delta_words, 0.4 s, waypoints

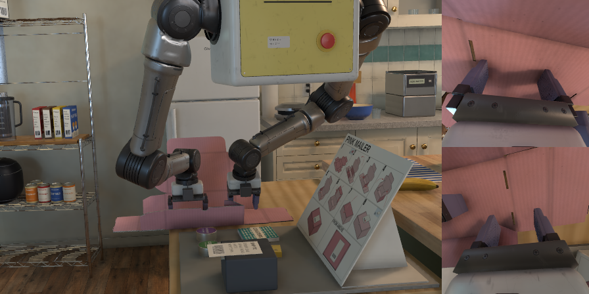R 54 453 1587, -4 94 34, 99 0 11, 64. L -116 491 1616, 0 100 0, 99 0 11, 93. Base. Camera 506, -1 17 99, 100 3 0

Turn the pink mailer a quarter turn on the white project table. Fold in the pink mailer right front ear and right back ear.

R right 68 up 6 away 20 tipleft 1 open 1 L down 5 tipaway 0 open 1 B500500500
